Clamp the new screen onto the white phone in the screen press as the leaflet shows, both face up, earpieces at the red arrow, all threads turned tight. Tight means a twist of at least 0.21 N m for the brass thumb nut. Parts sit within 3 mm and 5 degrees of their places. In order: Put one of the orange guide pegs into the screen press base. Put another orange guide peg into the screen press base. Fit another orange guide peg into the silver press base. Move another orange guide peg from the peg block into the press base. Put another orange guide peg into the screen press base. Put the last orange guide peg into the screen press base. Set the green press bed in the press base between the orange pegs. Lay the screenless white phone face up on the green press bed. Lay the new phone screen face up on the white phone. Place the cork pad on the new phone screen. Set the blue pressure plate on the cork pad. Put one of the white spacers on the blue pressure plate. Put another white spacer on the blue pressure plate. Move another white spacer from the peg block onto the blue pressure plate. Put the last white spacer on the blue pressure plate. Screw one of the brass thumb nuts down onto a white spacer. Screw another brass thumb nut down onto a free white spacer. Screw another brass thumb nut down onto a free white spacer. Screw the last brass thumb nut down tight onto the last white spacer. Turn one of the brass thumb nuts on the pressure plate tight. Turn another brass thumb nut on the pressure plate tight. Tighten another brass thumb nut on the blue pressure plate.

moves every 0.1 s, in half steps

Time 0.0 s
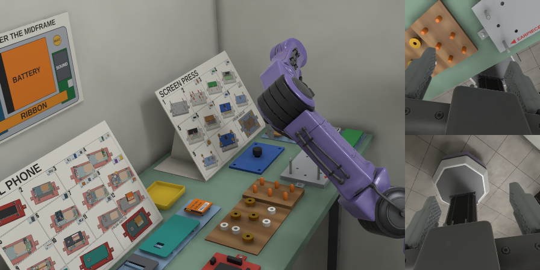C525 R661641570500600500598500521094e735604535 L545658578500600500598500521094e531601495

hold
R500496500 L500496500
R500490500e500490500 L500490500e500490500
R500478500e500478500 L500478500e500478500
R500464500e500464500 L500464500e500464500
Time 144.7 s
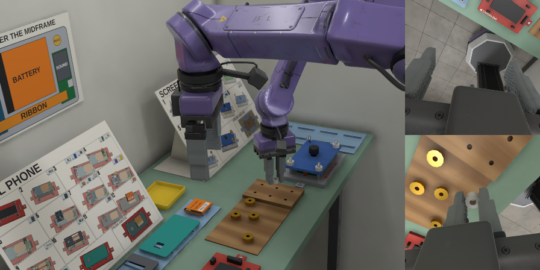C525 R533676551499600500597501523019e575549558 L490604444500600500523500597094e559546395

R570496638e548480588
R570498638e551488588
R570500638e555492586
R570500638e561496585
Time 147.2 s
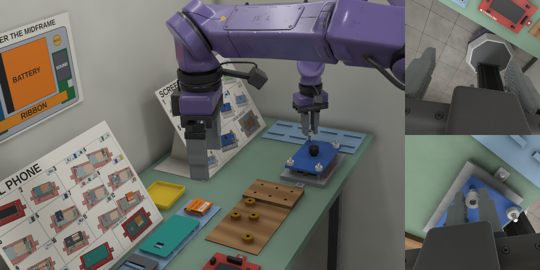C525 R568681621500600500597500523019e608554601 L490604444500600500523500597094e559545395

R500508500
R500508500
R500510500
R500516500
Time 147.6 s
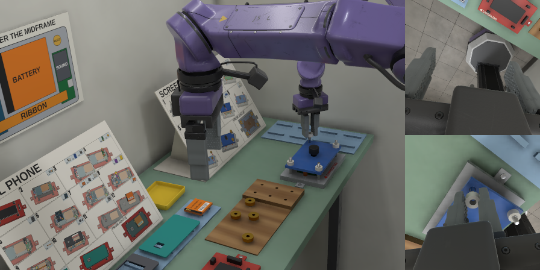C525 R568682621500600500597500523019e607555601 L490604444500600500523500597094e559545395

R500520500
R500524500
R500524500
R500520500
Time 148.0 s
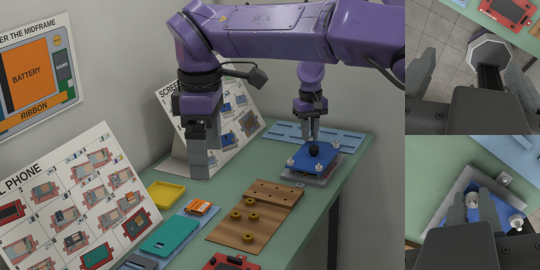C525 R568686621500600500597500523019e605557602 L490604444500600500523500597094e559545395

R500514500
hold
hold
hold
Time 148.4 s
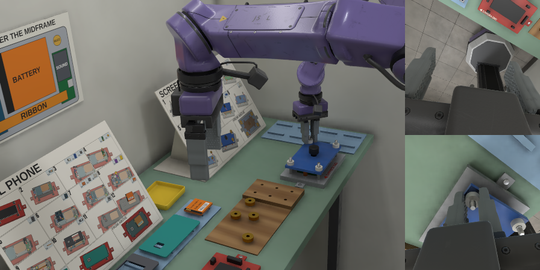C525 R568687621500600500597500523019e604558602 L490604444500600500523500597094e559545395

hold
R500500500500500500511
hold
hold
hold
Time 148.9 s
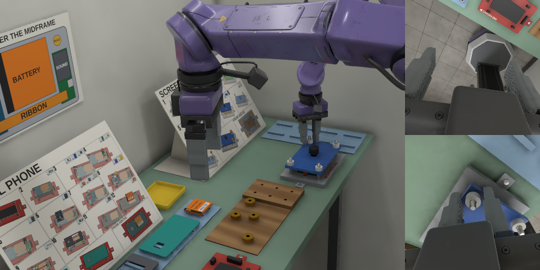C525 R568687621500600500597500523030e604559602 L490604444500600500523500597094e559545395

R501488498e512494501
R501470498
R496452492
R488442483
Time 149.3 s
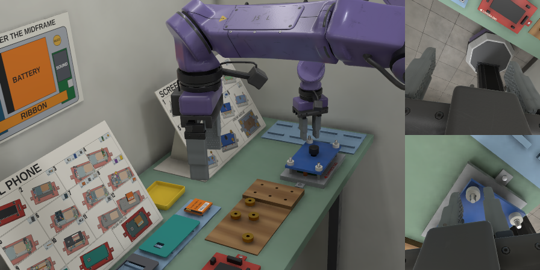C525 R568683620500600500597500523030e606556602 L490604444500600500523500597094e559545395

R473448464500492500500
R453464440500478500500
R434482419500464500503
R420494400498458499500e444496467
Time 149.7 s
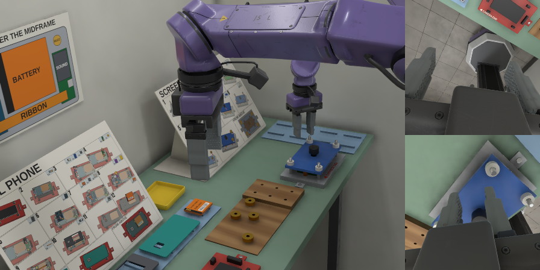C525 R561677611499600500594500534033e604551597 L490604444500600500523500597094e559545395

R413498387498456499500e435502463
R408500381500454500500e432506460
R406500377500454500503
R406500377500454500500
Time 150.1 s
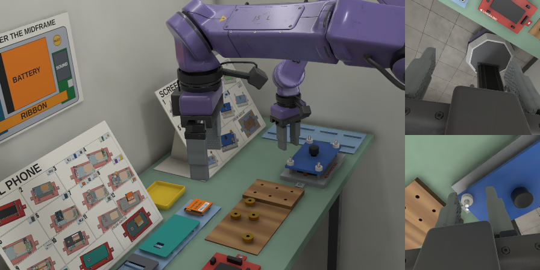C525 R546677593500600501583499556036e594552591 L490604444500600500523500597094e559545395

R406500377500454500500
R406500377499454502500
R406500377497454500500e437528454
R406500377497456500500e440532453
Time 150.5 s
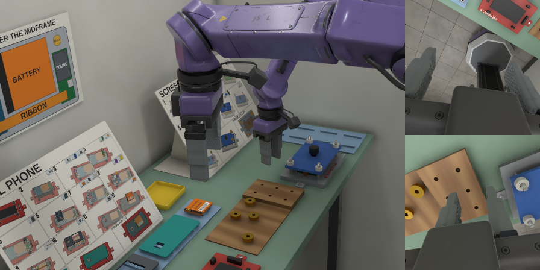C525 R531677574500600501566499575036e582554582 L490604444500600500523500597094e559545395

R406500377497456500503e440538451
R406500377499456502500e440540446
R406500377499454502500e442546445
R406500377499454502500e443550443
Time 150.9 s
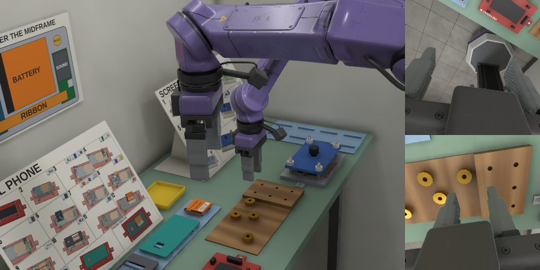C525 R516677555500600500546500589039e573561574 L490604444500600500523500597094e559546395

R416514389499458502500e444558444
R433538413499468502500e448566450
R455558440500478500500e458568460
R476570469
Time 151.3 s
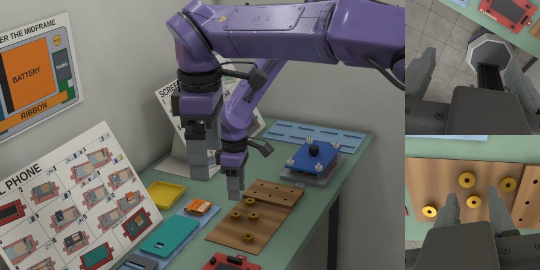C525 R506683542501600500530500595039e564570566 L490604444500600500523500597094e559545395

R490560487
R497540498
hold
hold
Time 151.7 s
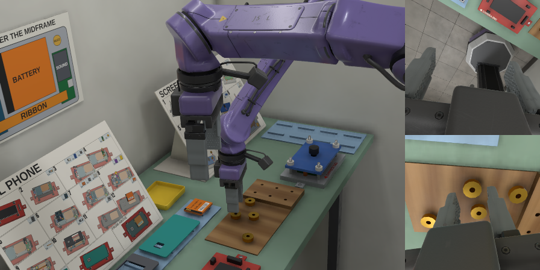C525 R505689541500600500529500596039e561576564 L490604444500600500523500597094e559545395

hold
hold
R500512500
R500522500
R500528500
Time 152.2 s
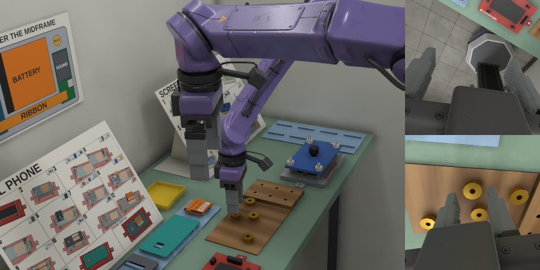C525 R505691541500600500529500596039e561577563 L490604444500600500523500597094e559545395

R500528500
R500528500
R500526500
R500522500
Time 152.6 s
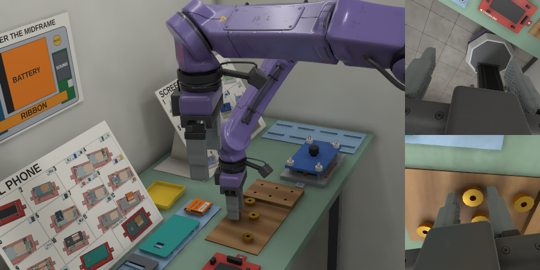C525 R505695541500600500529500596039e560581563 L490604444500600500523500597094e559545395

R500514500
R500508500
hold
hold
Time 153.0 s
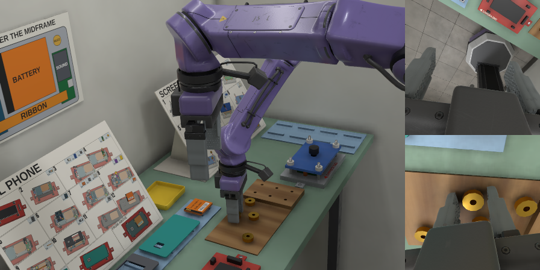C525 R505697541500600500529500596039e560582562 L490604444500600500523500597094e559545395

R502500501500500500461
hold
hold
R500500500
hold
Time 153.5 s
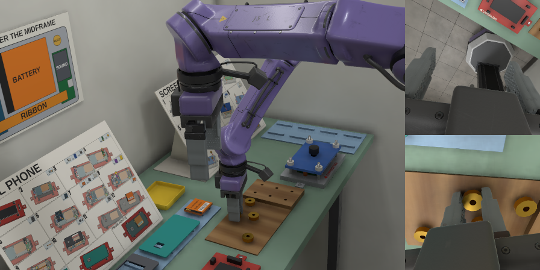C525 R505697541500600500529500596025e560582562 L490604444500600500523500597094e559545395

hold
R500476500
R500448500
R503408502e524434518
R509384505500496500500e534416524
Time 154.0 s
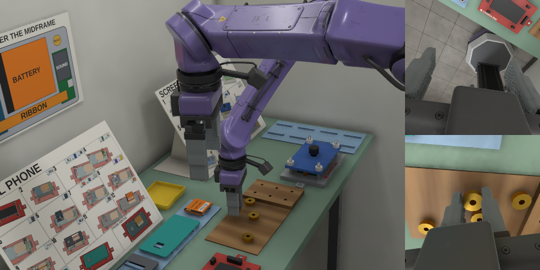C525 R505691541500600500529500596025e561577563 L490604444500600500523500597094e559545395

R527384514500482500500e545412540
R546400526500460500500
R566432539500426500500
R579460548501394498500
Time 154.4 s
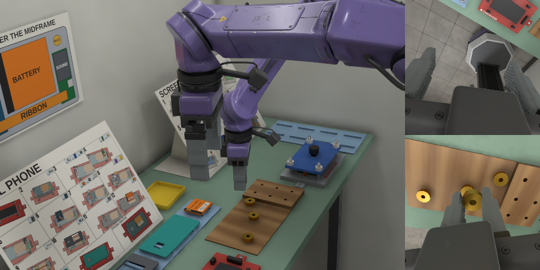C525 R511675544499600500512500599025e569564570 L490604444500600500523500597094e559545395

R593482557501374498500e566484601
R602492561501364498500e574498610
R609498564501360498500e586506615
R613498567501358498500e595512612
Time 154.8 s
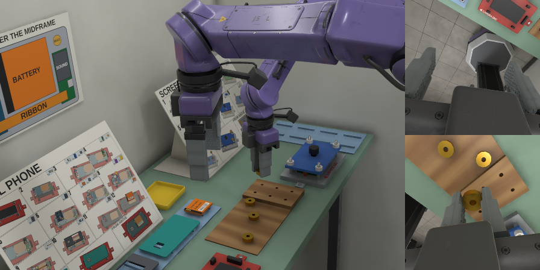C525 R525672553499600500445499584025e580562587 L490604444500600500523500597094e559545395

R614500568501358498500e604522608
R616500569501358498500e614530604
R617502568501358498500e627540598
R617502568501358498500e640552591
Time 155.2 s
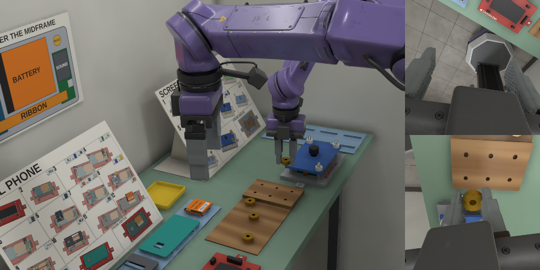C525 R543672564499600500403499522025e597566603 L490604444500600500523500597094e559545395

R615502567501360498500e654566582
R611502566501364498500e666586570
R597502555501382498500e653596550
R575502540501406498500e634604533
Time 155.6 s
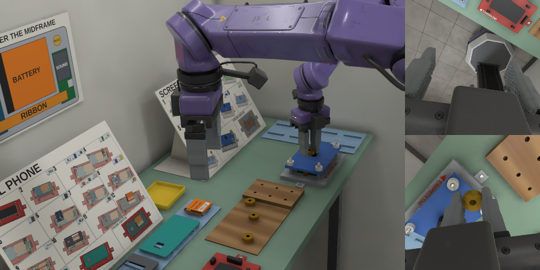C525 R560672575499600500412499452025e623578615 L490603444500600500523500597094e559545395

R547504521501440498500e586582516
Re545550507
R510502503500486497500
hold
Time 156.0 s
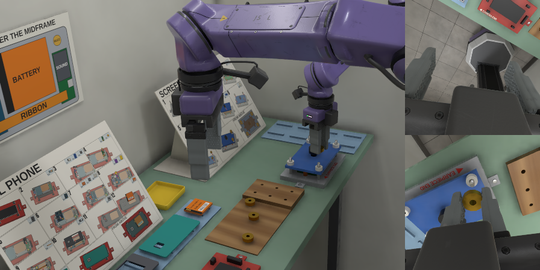C525 R566672577499600500428500431025e634588617 L490603444500600500523500597094e559545395

hold
hold
R501506498
R500514500
